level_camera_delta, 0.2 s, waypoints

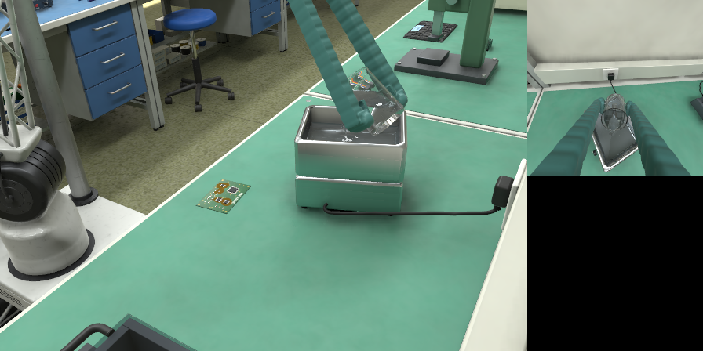R 167 370 762, 42 78 -45, -73 0 -69, 71. Camera 566, -3 55 84, 100 6 0

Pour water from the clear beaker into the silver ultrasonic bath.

R500501499493500493490
